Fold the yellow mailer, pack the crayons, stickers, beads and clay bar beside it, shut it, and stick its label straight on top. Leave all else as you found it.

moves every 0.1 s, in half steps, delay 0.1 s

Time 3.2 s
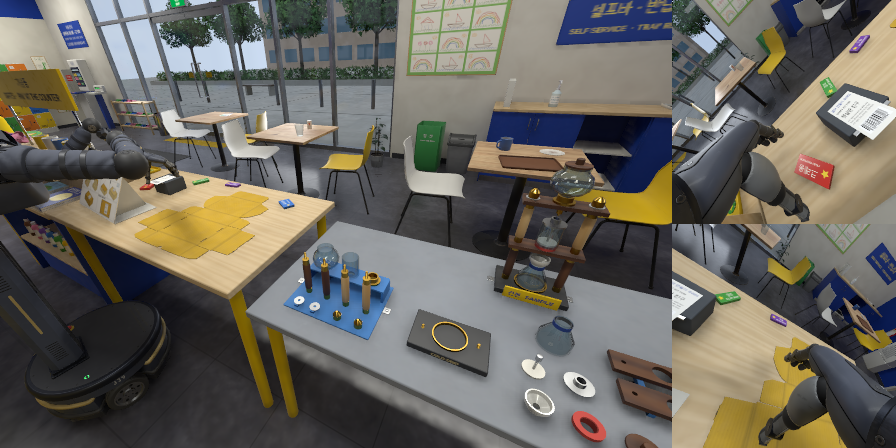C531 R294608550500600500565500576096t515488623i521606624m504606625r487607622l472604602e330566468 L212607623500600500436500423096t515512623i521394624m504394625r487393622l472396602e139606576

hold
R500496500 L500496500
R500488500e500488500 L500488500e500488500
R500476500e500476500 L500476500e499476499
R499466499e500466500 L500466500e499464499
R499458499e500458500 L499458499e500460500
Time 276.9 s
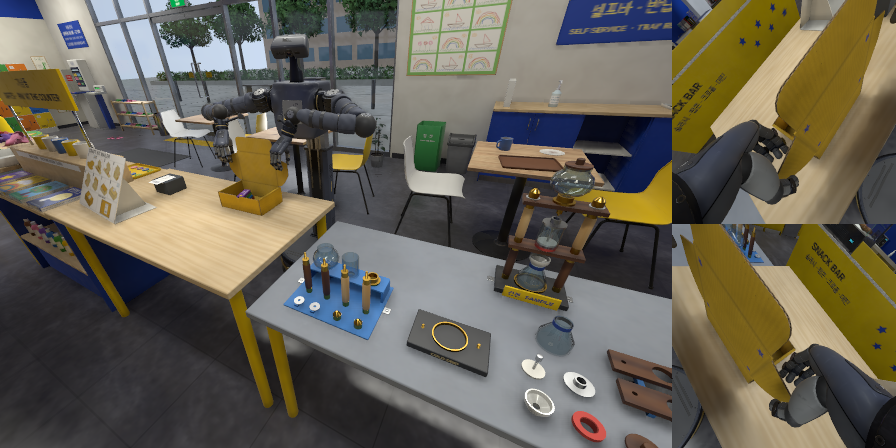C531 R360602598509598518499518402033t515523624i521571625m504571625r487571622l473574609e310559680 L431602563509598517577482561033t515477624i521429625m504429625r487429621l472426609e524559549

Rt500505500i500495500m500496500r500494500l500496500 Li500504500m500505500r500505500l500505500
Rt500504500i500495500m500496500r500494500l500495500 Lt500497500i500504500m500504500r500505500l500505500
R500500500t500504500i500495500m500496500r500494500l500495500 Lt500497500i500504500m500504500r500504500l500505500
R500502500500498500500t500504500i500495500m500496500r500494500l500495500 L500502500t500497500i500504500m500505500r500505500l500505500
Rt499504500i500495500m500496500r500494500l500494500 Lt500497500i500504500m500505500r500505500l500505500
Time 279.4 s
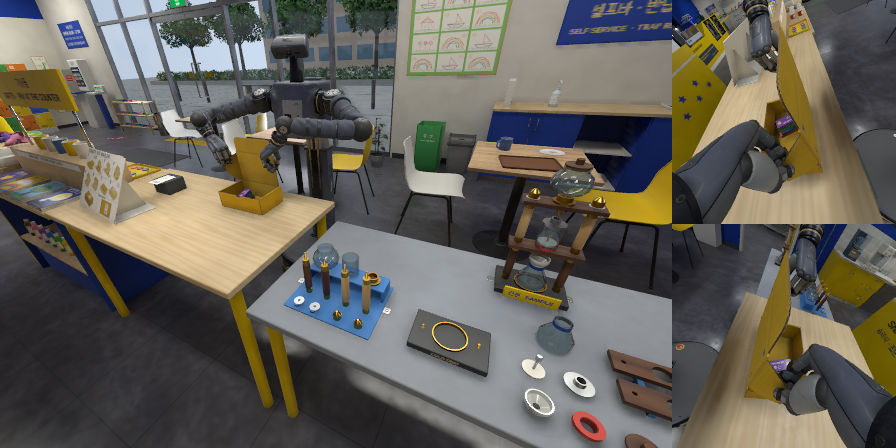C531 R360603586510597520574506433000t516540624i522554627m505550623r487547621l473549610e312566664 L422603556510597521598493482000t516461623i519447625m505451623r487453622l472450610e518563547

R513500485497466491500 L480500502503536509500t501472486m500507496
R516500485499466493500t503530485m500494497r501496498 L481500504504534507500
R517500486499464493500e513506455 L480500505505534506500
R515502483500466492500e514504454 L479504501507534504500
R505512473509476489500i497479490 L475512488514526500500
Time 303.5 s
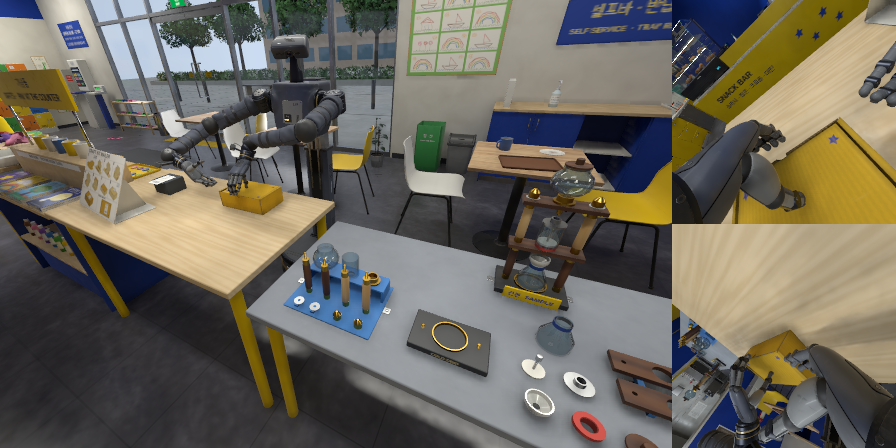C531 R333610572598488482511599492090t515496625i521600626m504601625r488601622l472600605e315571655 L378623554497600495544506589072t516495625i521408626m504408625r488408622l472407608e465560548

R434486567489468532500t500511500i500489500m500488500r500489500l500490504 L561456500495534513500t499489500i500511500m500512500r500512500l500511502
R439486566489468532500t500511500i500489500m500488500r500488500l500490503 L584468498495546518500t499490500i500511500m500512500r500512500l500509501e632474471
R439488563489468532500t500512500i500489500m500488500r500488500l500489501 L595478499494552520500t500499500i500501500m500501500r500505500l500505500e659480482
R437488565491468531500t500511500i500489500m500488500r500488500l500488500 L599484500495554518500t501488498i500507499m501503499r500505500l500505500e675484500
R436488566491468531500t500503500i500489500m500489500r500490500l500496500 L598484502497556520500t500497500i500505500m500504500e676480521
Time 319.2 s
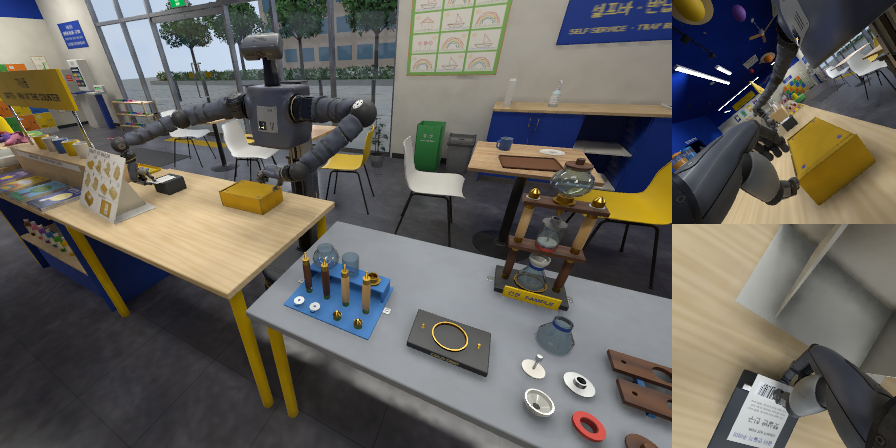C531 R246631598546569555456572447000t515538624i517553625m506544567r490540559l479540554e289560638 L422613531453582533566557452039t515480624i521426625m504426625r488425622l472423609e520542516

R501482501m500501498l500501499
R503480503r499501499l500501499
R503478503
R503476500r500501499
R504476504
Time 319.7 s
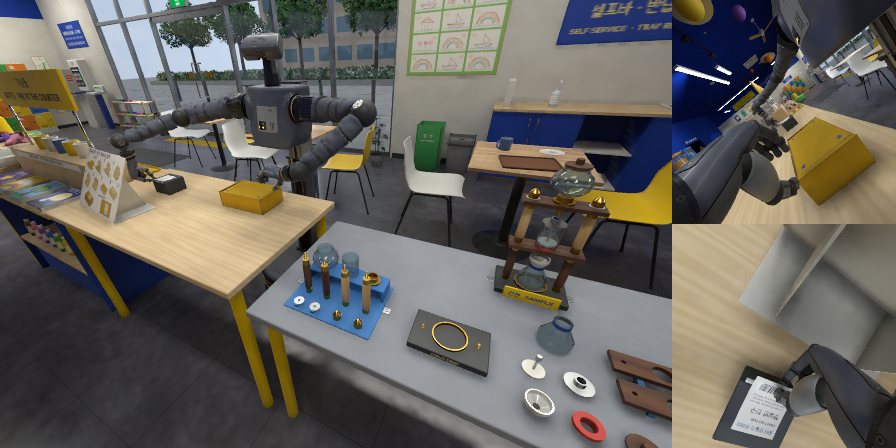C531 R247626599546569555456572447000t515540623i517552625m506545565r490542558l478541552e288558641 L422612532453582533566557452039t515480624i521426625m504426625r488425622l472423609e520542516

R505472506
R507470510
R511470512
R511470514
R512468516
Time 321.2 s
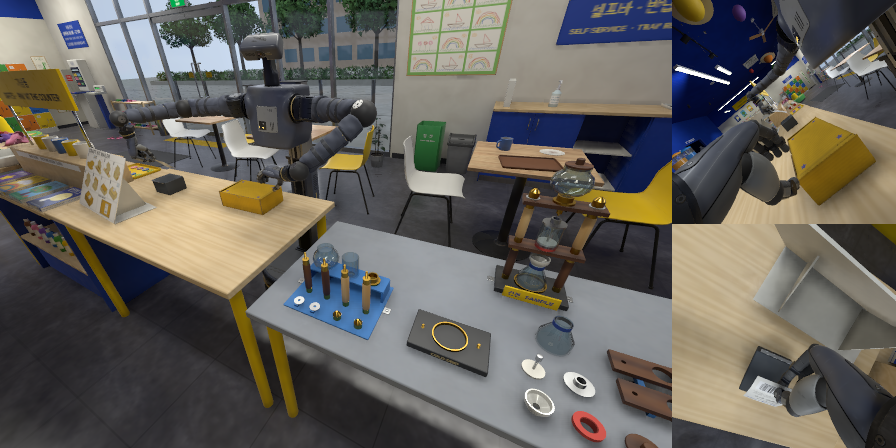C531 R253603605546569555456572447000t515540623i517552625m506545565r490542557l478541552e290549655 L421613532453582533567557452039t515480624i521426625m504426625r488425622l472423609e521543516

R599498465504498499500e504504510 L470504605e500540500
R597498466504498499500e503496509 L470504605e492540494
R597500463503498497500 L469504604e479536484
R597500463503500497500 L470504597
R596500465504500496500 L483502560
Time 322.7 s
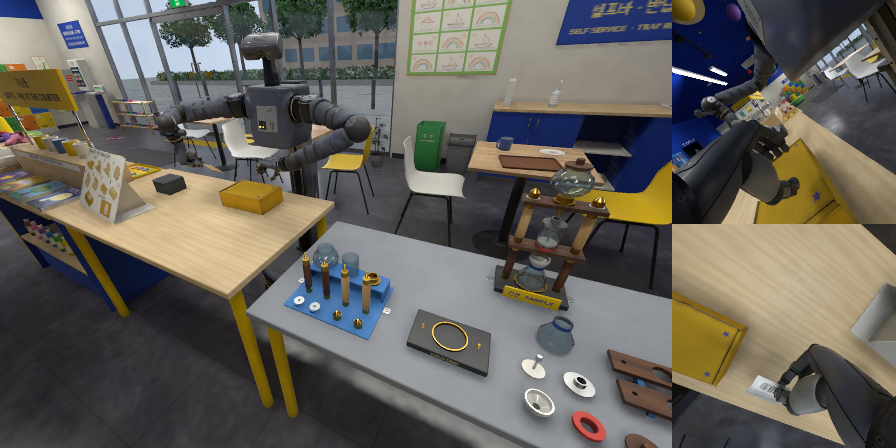C531 R334601576547561565463580452000t516540624i517552625m506545565r490542557l478541552e288555628 L412615566453582533566557452039t515480624i521426625m504426625r488425622l472423609e515554512

R596500465503500497500e511508418
R596500465504500496500
R596498465503498497500
R596498465503498497500
R596498465503498497500
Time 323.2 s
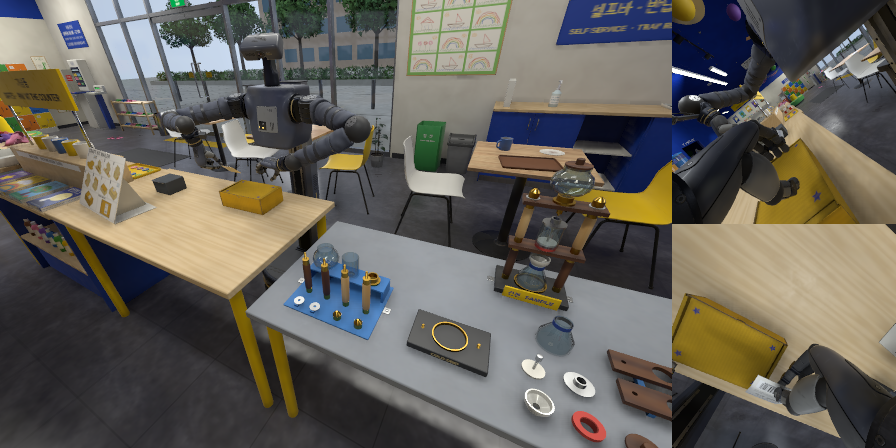C531 R361601566547557567465582454000t516540624i517552625m506545565r490542557l478541552e294558603 L411615566453582533567557452039t515480624i521426625m504426625r488425622l472423609e515554512

R596500465503500497500
R590504467503500497500
R562520478
R530534488
R509542495
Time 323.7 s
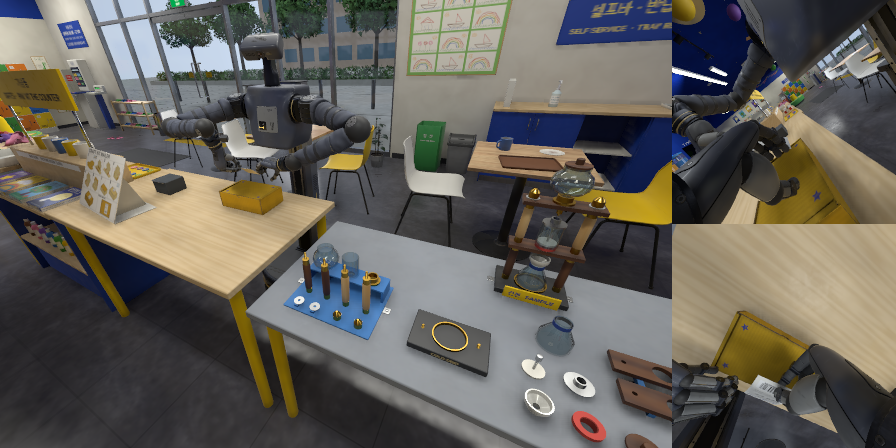C531 R383604558547555569467584456000t516540624i517552625m506545565r490542557l478541552e305563586 L412615566453582533566558452039t515480624i521426625m504426625r488425622l472423609e515554512

R499540499499500499500e501516504
R499524501e498506504
R500508500
hold
hold
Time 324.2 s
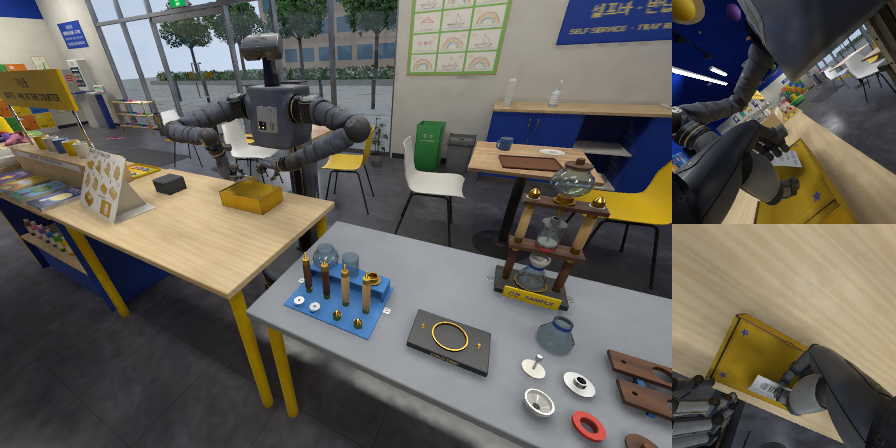C531 R383611557547555569468584456000t516540624i517552625m506545565r490542557l478541552e305565586 L412615566453582533566557452039t515480624i521426625m504426625r488425622l472423609e515555512

hold
hold
L499500499
hold
hold
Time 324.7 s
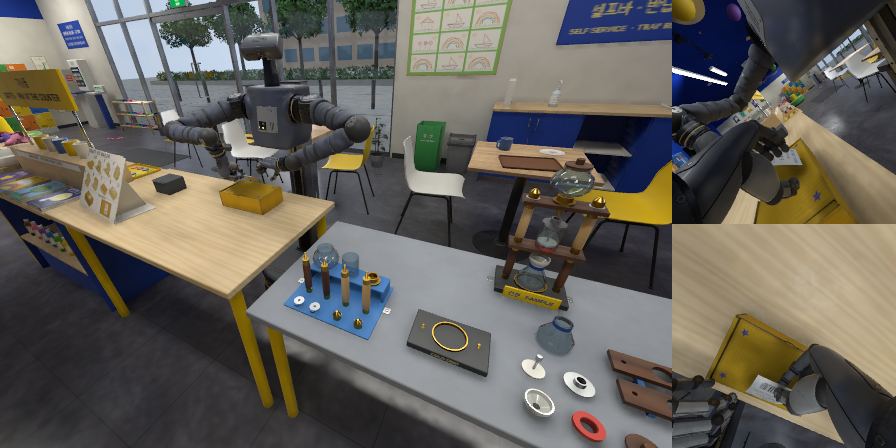C531 R383611557547555569468584456000t516540624i517552625m506545565r490542557l478541552e305565586 L411615566453582533566557452039t515480624i521426625m504426625r488425622l472423609e515555512

hold
R499506499503500500500 L481502512
R500514497 L461502523
R499516496503500500500 L454502527
R497516497503500500500 L454502527
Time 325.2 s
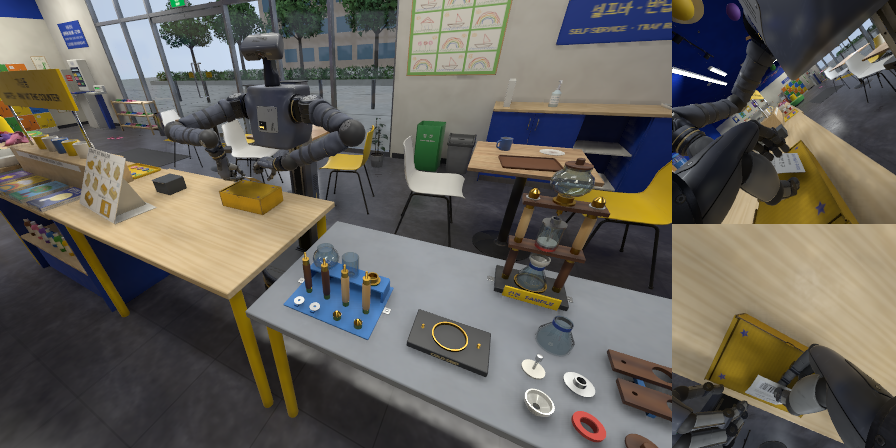C531 R383613557547553570468584457000t516540624i517552625m506545565r490542557l478541552e306566586 L405615570453582534567557452039t515480624i521426625m504426625r488425622l472423609e506558507

R499516499503500500500 L457502527500500500500
R500514497503500500500 L458502526
R499512496 L460504524
R497512494 L464504520
R497512494 L474506513
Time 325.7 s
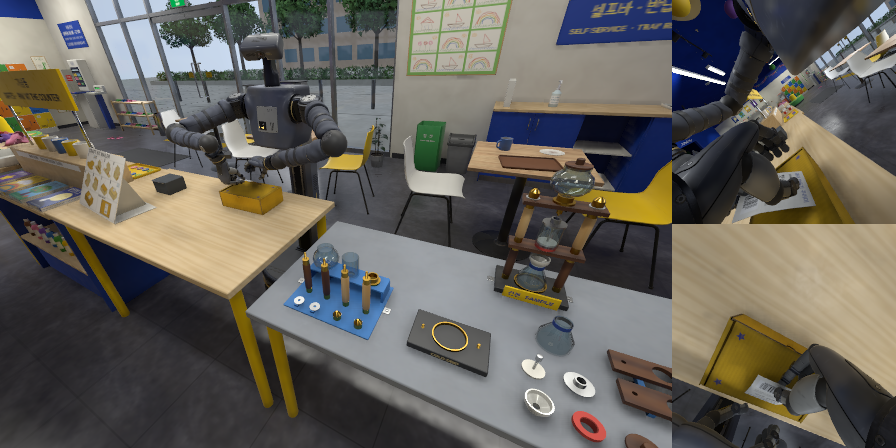C531 R383617556547552571468585459000t516540624i517552625m506545565r490542557l478541552e307568586 L393616576454582534567557452039t515480624i521426625m504426625r488425622l472423609e491565502

R499510496 L484506507
R500510497 L487506504
R500510497 L489508505
R497510497 L489508505
R496510496 L487506504
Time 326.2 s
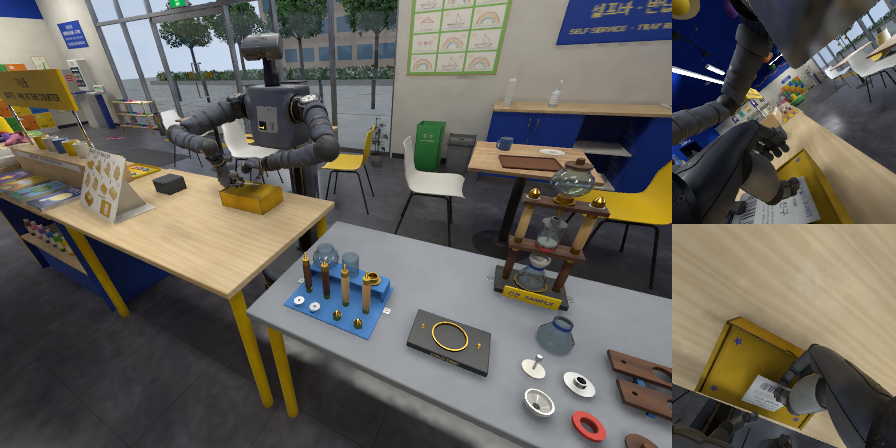C531 R382620555547552571468585459000t516540624i517552625m506545565r490542557l478541552e307569585 L389618578454582534567557452039t515480624i521426625m504426625r488425622l472423609e486569502

L491504503
R501502499
hold
hold
hold
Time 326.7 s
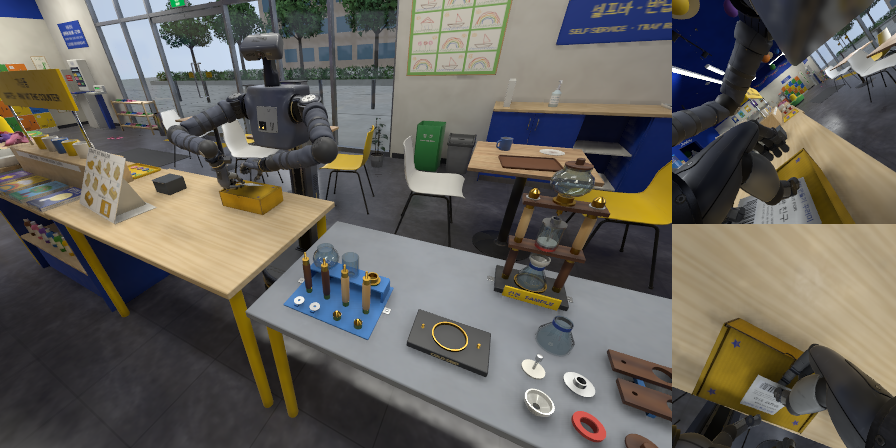C531 R382621554547552571468585459000t516540624i517552625m506545565r490542557l478541552e308570585 L388619578453582534566557452039t515480624i521426625m504426625r488425622l472423609e485570502

hold
L499508496
L499518493
L497520491
L496518493
L497516497
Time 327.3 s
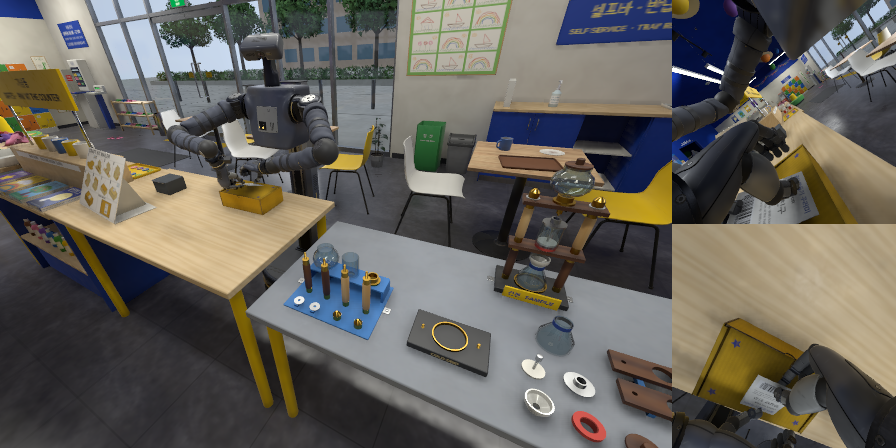C531 R382620554547552571468585459000t516540624i517552625m506545565r490542557l478541552e308570585 L387622576453582534567557452039t515480624i521426625m504426625r488425622l472423609e486572503

L499512499
L500510500
L500512500
L500512500t500504501
L499514501t500506501
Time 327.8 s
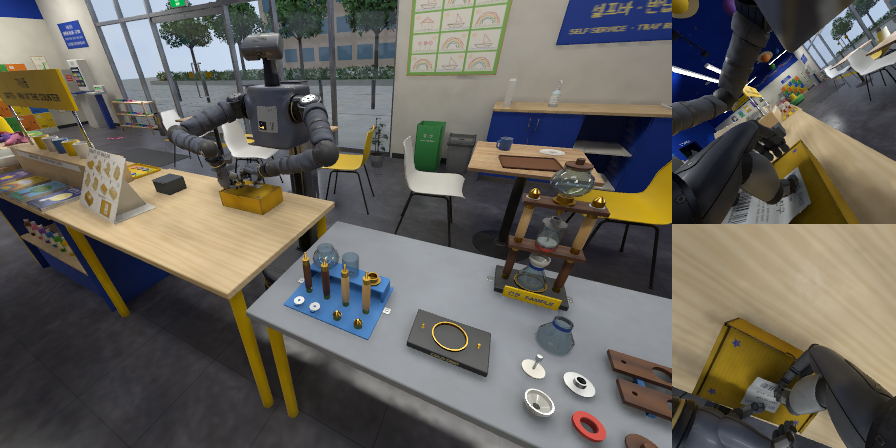C531 R382621554547552571468585459000t516541624i517553625m506545565r490542557l478541552e308570585 L387624576453582534566557452035t515476623i521426625m504426625r488425622l472423609e486573503

L499514501t500508501
Lt500511502
L497510500t500513502
Lt500515502
Rt501504499 Lt500516502
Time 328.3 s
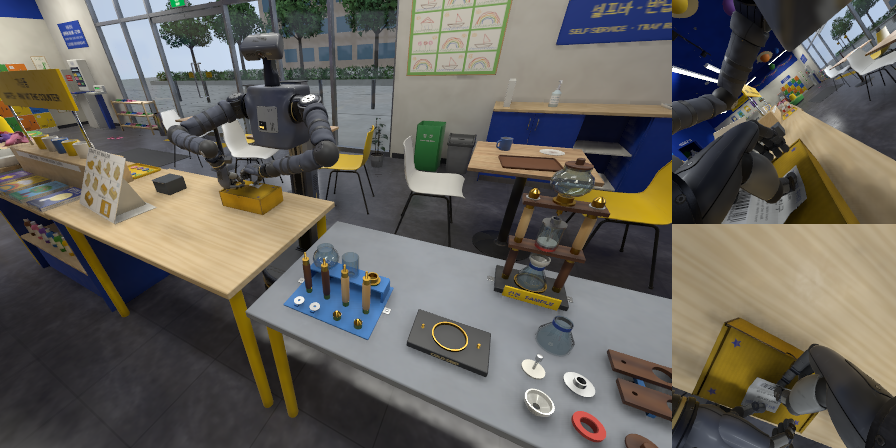C531 R382621555547552571468585459000t516541624i517553625m506545565r490542557l478541552e308570585 L388625576454582534566557452033t515473623i521426625m504426625r488425622l472423609e486573504

Rt500501500i500499500 Lt500517502
Rt500499500i500501500 Lt500519502
Rt500498500i500502500 Lt501520502
Rt500496500i499503500 Lt501521502
Rt500495500i499504500 Lt501522502
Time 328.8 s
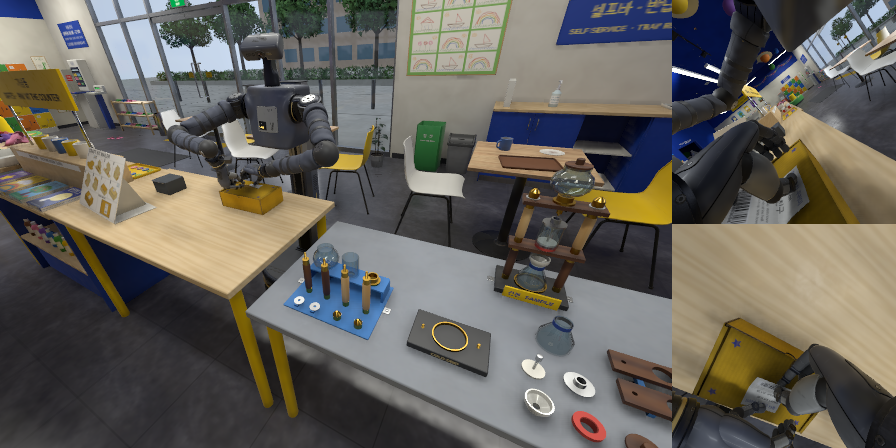C531 R382620554547552571468585459000t516539624i516555625m506545565r490542557l478541552e308570585 L387625576454582534566557452034t515475623i521426625m504426625r488425622l472423609e486573503

Rt500493500i499509499m500500502r500499504l501498502 Lt501523502
Ri499509499m500497505l501498503 Lt501524501
Rt500496501i499508500m500498505l500499505 Lt501525501
Rm500500503r500500502l500500504 Lt501526501
Rm500500502r500500502l500500503 Lt501527500
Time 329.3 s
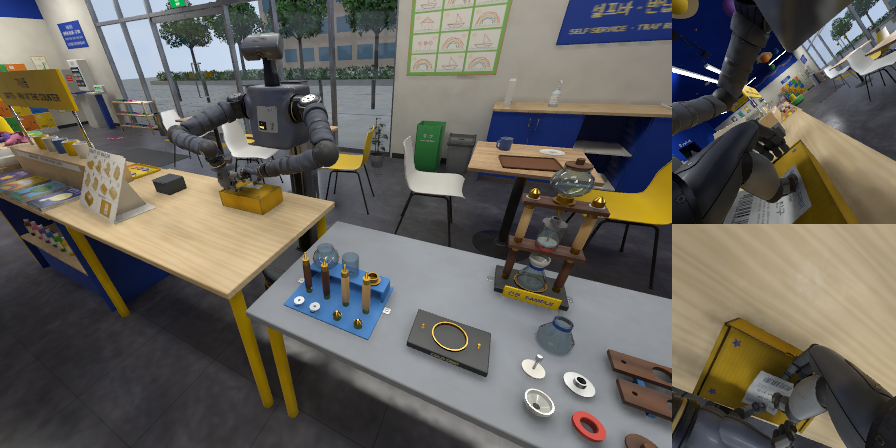C531 R382620554547552571468585459008t515531624i515566625m507542569r490541561l479539556e308570585 L387624576453582534566557452035t515476624i521426625m504426625r488425622l472423609e485573503

Rm500500502r500500502 Lt501528500
Rm500500502r500500502l500500502 Lt501529500
Ri500499500m500500502r500500502 Lt501529500
R499498499i500498500m500500502 Lt501530500
Rr500499502
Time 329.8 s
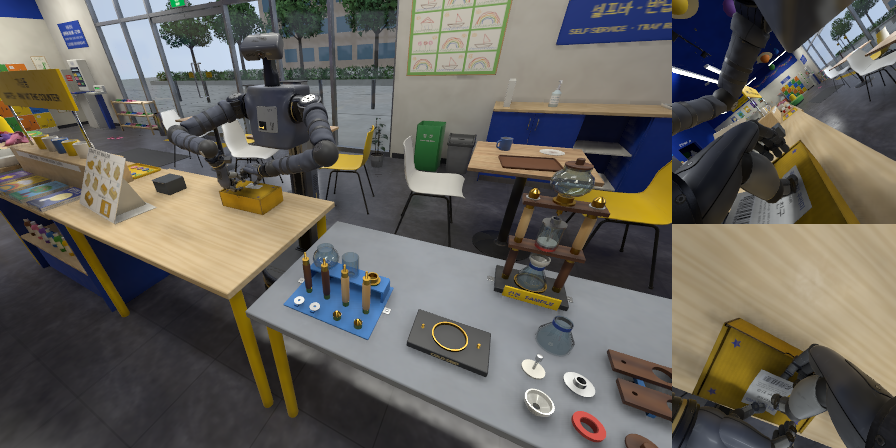C531 R382620554547552571468585459009t515531625i515566625m507542572r490541565l478539560e308570585 L387624576453582534566558452036t515477624i521426625m504426625r488425622l472423609e485573503

R499500499i500498500m499501501 Lt501531499
Ri499498500m499501501
Ri499498500m500501501 Lt502531499
R497500494 Lt502530499
R495500491i500499500
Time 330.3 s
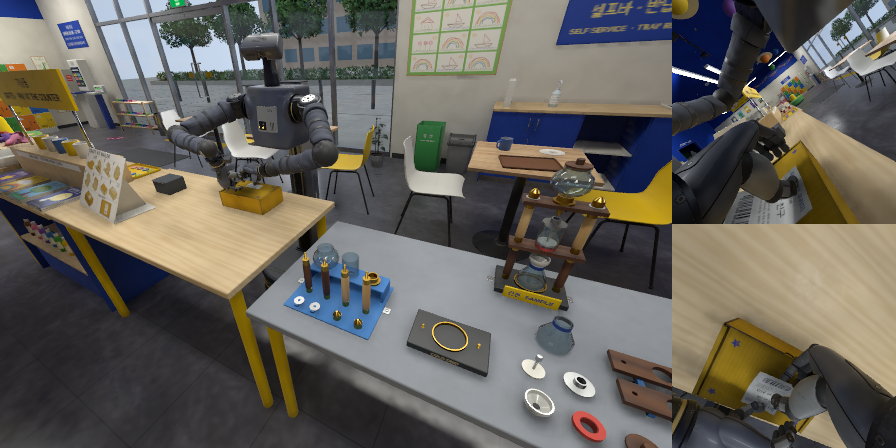C531 R382620554547552571468585459008t515531625i515564625m506543574r490540566l478539560e308570585 L387624577453582534566558452037t515478624i521426625m504426625r488425622l472423609e485573503

R496502490 Lt502529499
R496502490 Lt503527499
R495502491 Lt503526499
R493502490 Lt503524500
R489502483 Lt503523500
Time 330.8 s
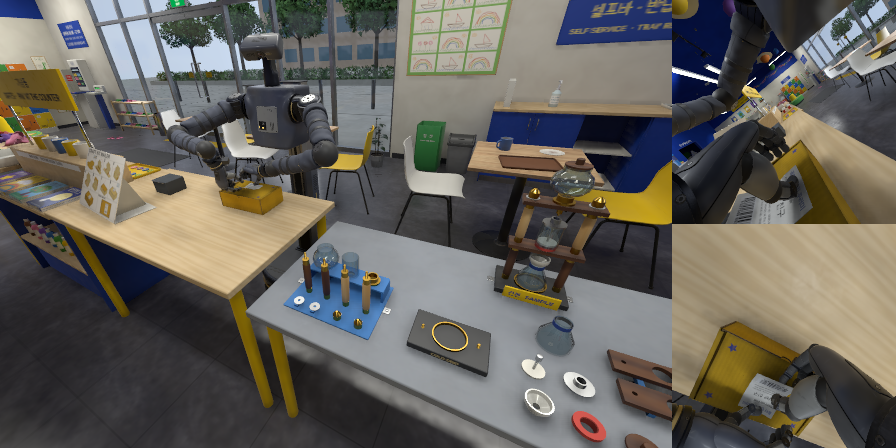C531 R380621552547552571468585459008t515531625i515563625m507544574r490540566l478539560e308570585 L387624576453582534566558452037t515478623i521426625m504426625r488425622l472423609e485574503

R485502476 Lt503521500
R485504473 Lt503520500
R484508471497500503500 Lt503519501
R484512468490500504500 Lt503517501
R487516466483498508500 Lt503516501
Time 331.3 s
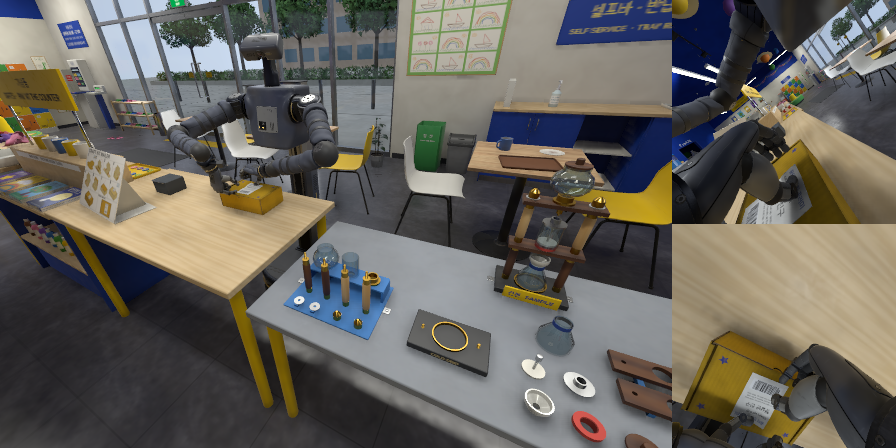C531 R376622545546554570467584457008t515531625i515563625m507544574r490540566l478539560e309569583 L387625576453582534566557452037t516478621i521426625m504426625r488425622l472423609e485574504

R488520464480498511500 Lt503516501
R490524466478498509500 Lt503515501
R494528476481500509500 Lt503514501
R498530489487500507500e500504503
R501530499491500503500e498504504 Lt503514502
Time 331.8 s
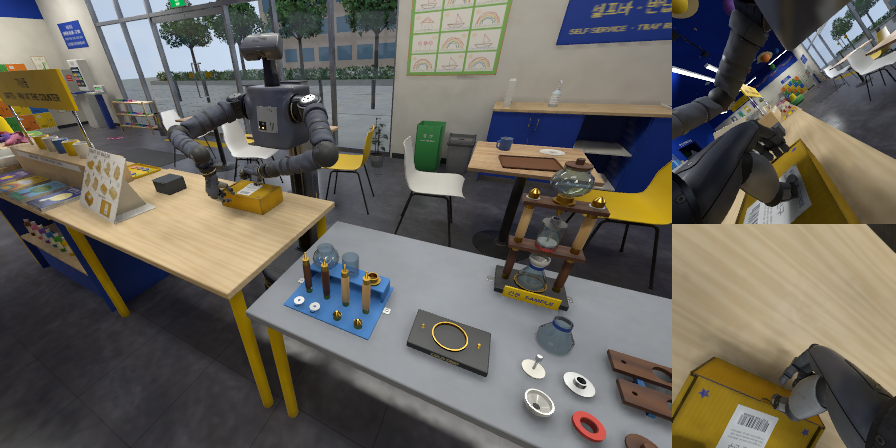C531 R373629536540569560461573443008t515531625i515563625m507544574r490540566l478539560e310570582 L387625576453582534566557452036t516477620i521426625m504426625r488425622l472423609e486574504

R504530507 Lt503513502
R505526514 Lt503512502
R508520514
R507514513 Lt502512502
R507508513
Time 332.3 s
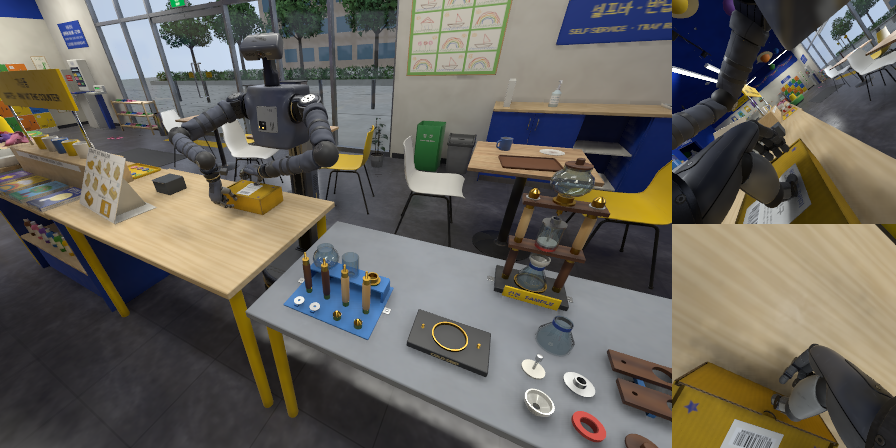C531 R374636539540571558461571441008t515531625i515563625m507544574r490540566l478539560e310572584 L387625576453582534566557452036t517477620i521426625m504426625r488425622l472423609e486574504

R504504510
Lt502512503
hold
hold
L497506494t501513503
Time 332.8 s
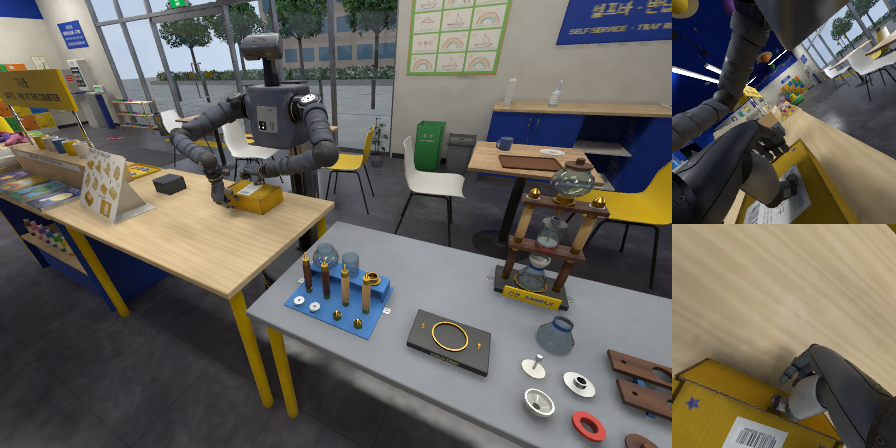C531 R375637540540571558461571441008t515531625i515563625m507544574r490540566l478539560e309573585 L387625576453582534566557452035t516476621i521426625m504426625r488425622l472423609e486574504

L493502487
L488502473t499514503
L483506461t497514502
L479508454t495513502
L477508453t493513502
